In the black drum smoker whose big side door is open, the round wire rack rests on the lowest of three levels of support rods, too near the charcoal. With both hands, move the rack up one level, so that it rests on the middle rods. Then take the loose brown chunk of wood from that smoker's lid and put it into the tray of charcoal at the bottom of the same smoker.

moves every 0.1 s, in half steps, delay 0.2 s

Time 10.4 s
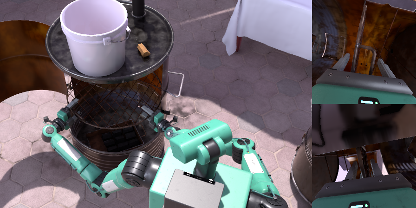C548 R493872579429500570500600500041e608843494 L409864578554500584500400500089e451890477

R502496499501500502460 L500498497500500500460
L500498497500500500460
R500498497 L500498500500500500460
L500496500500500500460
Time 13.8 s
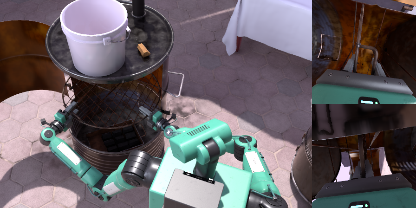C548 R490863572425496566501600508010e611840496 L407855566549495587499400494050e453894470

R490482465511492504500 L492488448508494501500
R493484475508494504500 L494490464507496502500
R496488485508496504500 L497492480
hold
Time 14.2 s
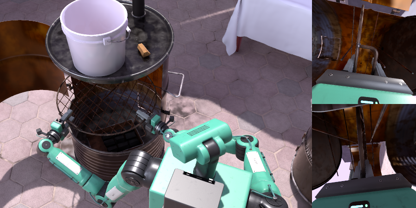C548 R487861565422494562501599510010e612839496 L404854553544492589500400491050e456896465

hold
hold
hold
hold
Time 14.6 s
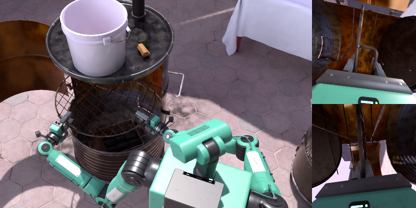C548 R486861564421494561500599511010e612840496 L404854552544492590500400491050e456896465

R500488490507498505500 L501492489
R499488483507496505500 L500492477506498501500
R496486472507494505500 L499490460506494501500
R494484464507490505500 L497488444506492501500
R492482451507488505500 L495486422507490502500
R490482442507486505500 L495486407507488502500
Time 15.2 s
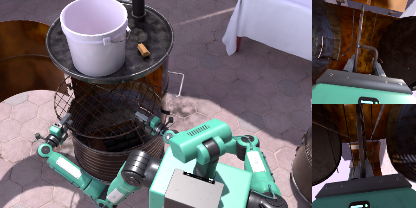C548 R486861562420494559500599511010e613839496 L404853548541492591500400491050e457897462

R486482434507484505500 L495486394505486503500e531516455
R487482431505482503500 L496486388504486502500e533514454
R484480431505482503500 L496486388504486502500e531510452
R484480431507482505500 L495484387505486503500e530508451
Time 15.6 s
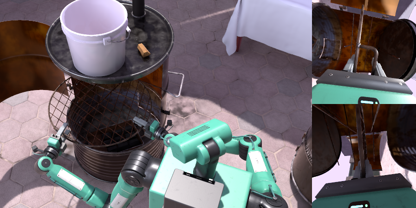C548 R483859549414493551499599511010e617838496 L403851527531492595501400491050e464901450

R483480430507482505500 L496484386505484503500e528506452
R483482430507482505500 L496484386505484503500e530506451
R483482430507482505500 L498484387505484503500e528502452
R480482429507482505500 L496486386505484503500e527500453
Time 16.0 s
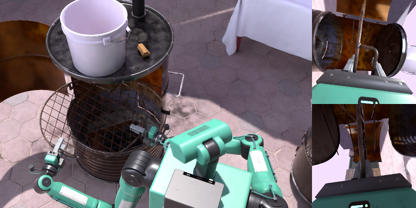C548 R479857535408494540498599511010e618837496 L402849504520492598502400491050e470902438

R480482429504482505500 L496486386502484503500e525500455
R479480428504482505500 L496486386502484503500
R476480427505482506500 L498484384504482505500
R476480427505482506500 L498484384505482503500
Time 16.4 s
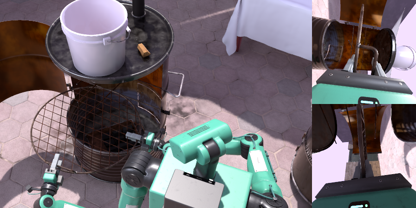C548 R474855521404494528497599510010e616837496 L402847480508492599503400492050e476902427

R475480426504482505500 L500486383504482505500e535484424
R473480427504480505500 L500486383504482505500e538478416
R472480425505480506500 L500486383504480505500e543470410
R473480427503482508500 L499484386501482504500e539472423
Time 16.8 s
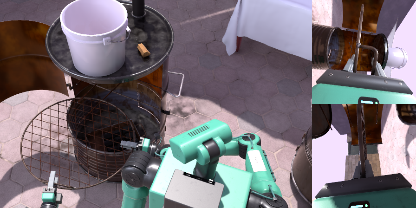C548 R468852507401494515496599510010e613837497 L402845457496491600504400491051e483898412

R474472431502484506500 L498476394501482504500
R476462440502486506500 L498468407501484504500
R481448454503488508500 L500456426502488506500
R487436464503492508500 L499442444502490506500
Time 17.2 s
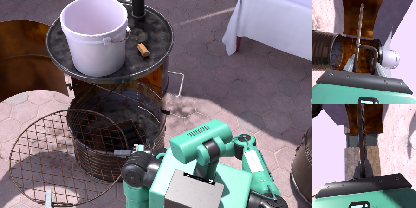C548 R462849493400495503495599509010e607836497 L402841435483491598505400492051e490893398

R494422477503494508500 L498428466
R499412486 L498418478
R502406496 L499412493e459480474
R505410503503502508500 L498416504
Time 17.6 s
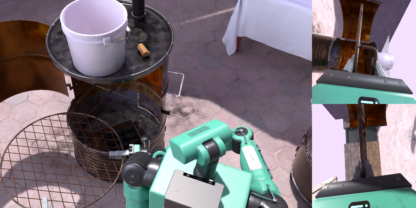C548 R459839487400495497495599509010e604827499 L402832426478492597505400493051e488889392

R512418516503504508500 L498426520502504506500e460478475
R517434528503506508500 L498440537501506507500e474470467
R523452543502510509500 L499456560501508507500e471478479
R528468552502512509500 L498472575501512507500e460494501
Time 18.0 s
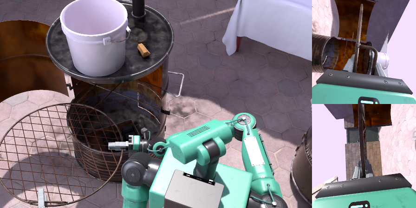C548 R460821488400495499495599510010e605804502 L402814429480491598504400492051e480882383

R531482562503516508500 L497486594502514506500
R533490568503518508500 L498496604502516506500
R534494570503518508500 L499500608502518506500
R534494570503518508500 L499500608502518506500
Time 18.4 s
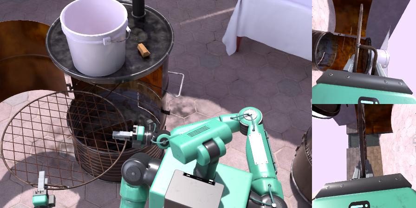C548 R465817500401495509496599511010e611798502 L402809447490491599504400491051e471881385

R532494569503518508500 L499500608502518506500
R530494568503518508500 L499500608502516506500
R530494568503518508500 L500500610502516506500
R528494567503518508500 L501500608502516506500
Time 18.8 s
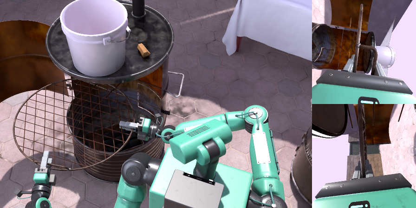C548 R471818515403495522497599511010e615795501 L402810470503491600503400491051e458882392

R526494566505516506500 L500500607502516506500
R526494566506516508500 L501500608502516506500
R525494564506518508500 L500500610502516506500
R522494564506518508500 L501500608502516506500
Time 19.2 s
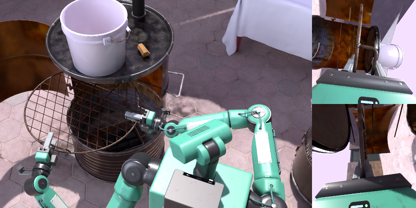C548 R477818529406495534498599511010e617794501 L402811494516491598501400491051e445882403

R521492562506516508500 L500500607504516505500
R522494564506516508500 L503500607504514505500e450498585
R521494562505516506500 L503498610502514506500e454498597
R520494564505516506500 L503498610502514506500
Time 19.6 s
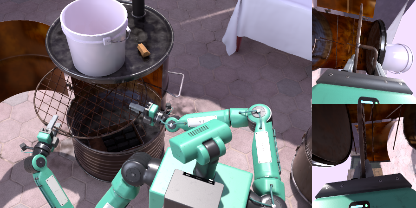C548 R481819543411494546499599511010e617794501 L403811517528490596500401490051e433880417

R518492562508516507500 L504500609504514505500
R519494559508516507500 L506502605504514505500
R520496558508516507500 L509502602502514506500
R521496555508514507500 L511502598502512506500
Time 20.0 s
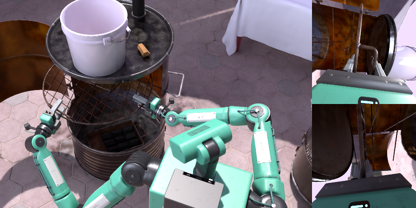C548 R485820557417494556501599511010e615793501 L404812540539490592499401490051e424877435

R522498554508514507500 L514504596502512503500
R522500551508512507500 L515506593502510503500
R520504545507512505500 L515510580501508504500e482478558
R517506538507510505500 L513512569501508504500e486480547
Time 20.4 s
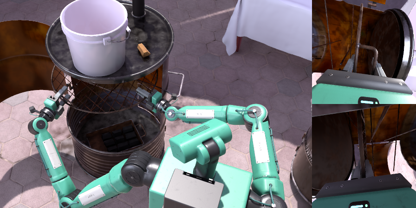C548 R488821568423494563501599511010e614795501 L406813559547490587498401490051e420874447

R514510527507508505500 L511514553501506504500
R510512520505506506500 L508518539499504506500
R507516509 L505522522
R504514505504502505500 L501522512498500504500
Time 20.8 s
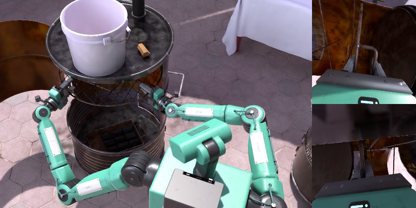C548 R492825578428495569502600509010e612798502 L409817575554491584498400491051e417869458

R503514498 L500520503
R502512496504500505500 L498516501498498504500
R502508496 L500510500
R502504496 L499504498498498504500
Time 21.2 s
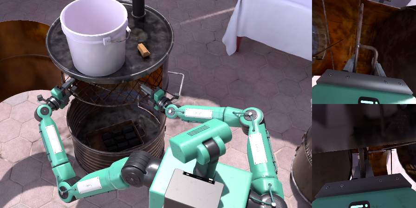C548 R493830579429495570501600508009e611803502 L410822577555492583498400492050e418870459

R501504494504500502500 L499502498
R501506494498502501527 L500502500499498506534
hold
hold
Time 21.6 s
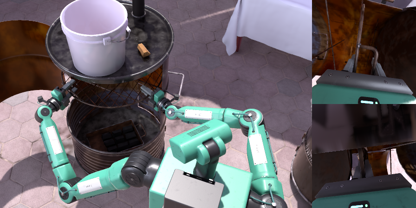C548 R493830580429496570501600506010e611802502 L410823577555493583498400494050e418870459

hold
L500496497500500500500
hold
hold
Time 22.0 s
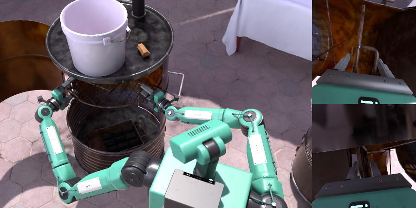C548 R493831579429496571500600506036e611803502 L410824578554495584500400494084e418870459

hold
R507498492 L497496492
R516498485 L493498485
R527498473 L486498473
R537498463 L477498462
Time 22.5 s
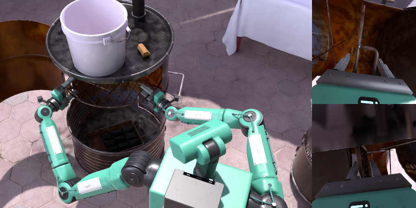C548 R494831578429496571500600506036e613802502 L409824577554495584499400494084e418871458

R550500450 L470498449
R560500440 L467498439
R569500438 L474492431502504499500e501504466
R575500443 L489488427503510498497e502504468
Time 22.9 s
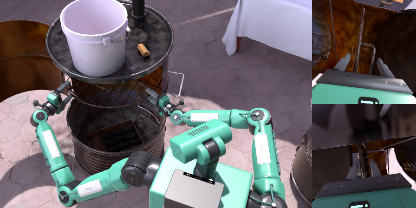C548 R502832570429496571500600506036e624799501 L404824568554495584499400494084e419872453

R582500453 L510478429506516495500e506508475
R590500465 L530470431508520494500
R599498478 L554458432511524491500
R608498486 L572450433513530490495
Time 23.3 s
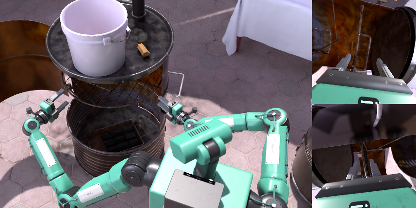C548 R518832559429496571500600506036e641797496 L403822554560491579496400491081e420874447

R612498493 L584448436514534489500
R614500496 L590444437513534487497
R613498498 L592444435513534487500e521518504
R609496496 L590442434514536489497e518516506
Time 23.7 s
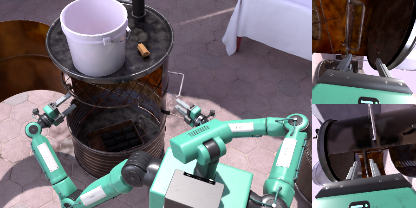C548 R541832557429496571500600506036e662798487 L418812540575480564487402485073e425878446

R594496497 L589444435514536489500e520516512
R578498499 L589444435514536489497e521518517
R557498498 L589444435514534489500e520516520
R539498497 L587444436514534489500e519514524
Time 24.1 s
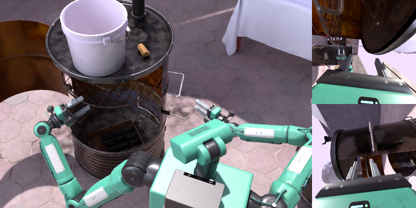C548 R562832556429496571500600506036e678801475 L437801527585469541475405481067e429882448

R519496498 L588446443513530494500e509506528
R506498498 L590446452514526502497e497496535
L592446465516520510500e482482542
L594446477515514516500
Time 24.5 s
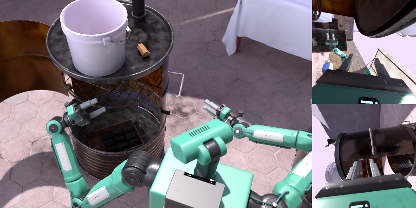C548 R569832556429496571500600506036e682803471 L455790515590461518465409479064e431883453

L594446487516508523500
L596446496516504530500
L596448503519500534500
L596448506519500534500e427386560
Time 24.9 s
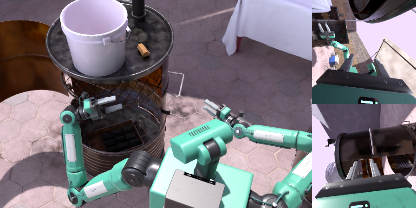C548 R569832556429496571500600506036e682803471 L475779511596473506476407471064e421873465

L595448507517498535500
L595448507517498535500
L589450509516496533500
L580454514514496534500
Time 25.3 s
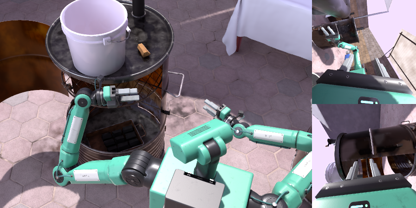C548 R569832556429496571500600506036e682803471 L493770512600495504497408461064e410853474

L566462519512492534500
L551470526508488532500
L533478532504484530500
L518484536501482530500
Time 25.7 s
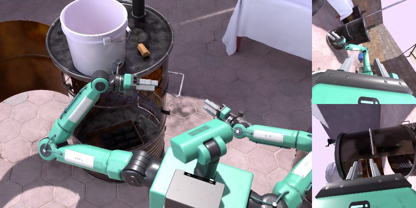C548 R569832556429496571500600506036e682803471 L511760516597522508524416452064e400812484

L505492542499478528500
L496498547498476530500
L492500547495474529500
L489500547495474529500
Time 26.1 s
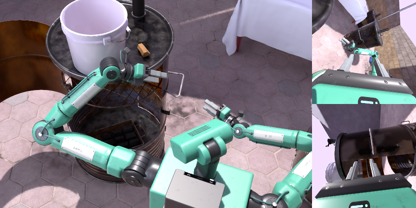C548 R569832556429496571500600506036e682803471 L514758525588542521547423457064e401792484

L489500547498474530500
L489500547498474530500e522428503
L490500546495474529500e527426505
L489498544495474529500e530426502
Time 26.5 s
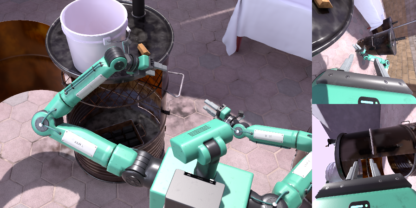C548 R569832556429496571500600506036e682803471 L512758534574558533567433468064e403780484

L486498544496474531500
L486498544496474531500
L487496546497474528500
L486496544497474528500
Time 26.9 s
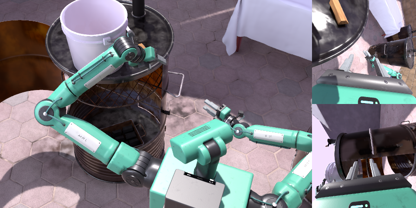C548 R569832556429496571500600506036e682803471 L509758545549575544586451487064e411761484

L486496544495474529500
L487496541496476531500
L487496541496474531500
L485494542497474528500
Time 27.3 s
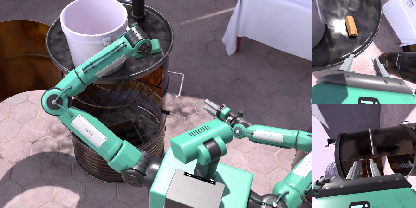C548 R569832556429496571500600506036e682803471 L506758555524585548595470505064e421746485

L485492542498474530500
L485494540496476531500
L487494536497476528500
L490494533496478524500
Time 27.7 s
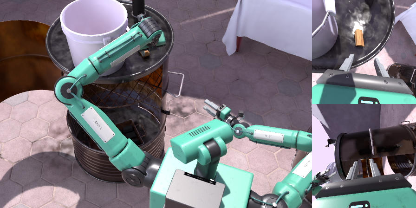C548 R569832556429496571500600506036e682803471 L503757565496588547597491523064e435734486

L490492526498482520500e549478523
L492494519500488516500e535492528
L493496513499492511500e521502527
L496496508501494507500e513506523
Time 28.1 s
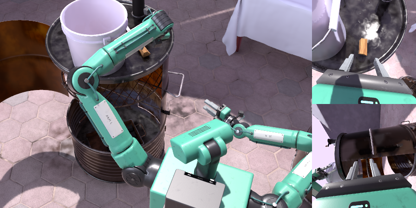C548 R569832556429496571500600506036e682802471 L501756571475587543592508537064e445729491

hold
hold
L500498497500500500500
hold
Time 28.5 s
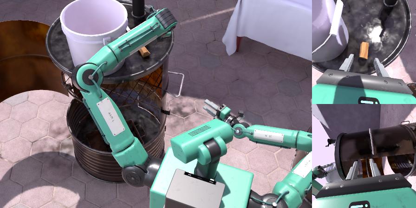C548 R569832556429496571500600506036e682802471 L500756573470586542591512541064e446730493

hold
hold
L500504500503498500500
L497514502506496501500
